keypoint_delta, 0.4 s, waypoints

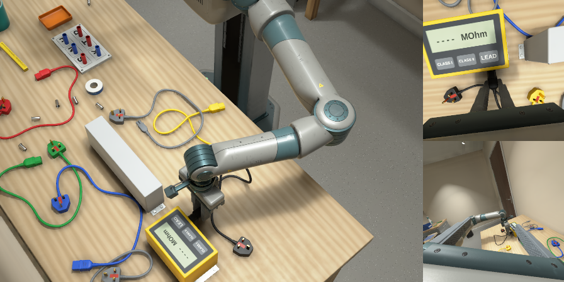R -189 866 1085, 48 16 -86, -82 44 -37, 128. L -9 1312 635, 0 100 0, -63 0 77, 24. Camera 2156, 1 83 55, 100 -1 0

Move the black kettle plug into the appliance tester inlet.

R500500500501500500501500500 L496501494516499482485499519
